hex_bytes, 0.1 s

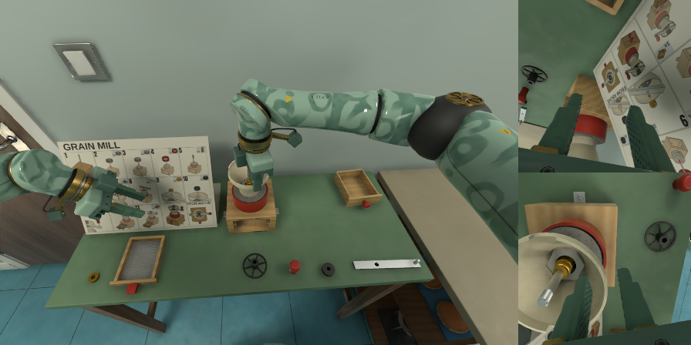R -10 404 345, -2 100 1, 30 1 -95, 27. L -310 453 308, 56 80 19, -32 0 95, 44. Base. Camera 1438, 0 73 68, 100 0 0

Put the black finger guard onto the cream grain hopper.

7B88DF8797F47FA801C1A800800800800800800988800800800
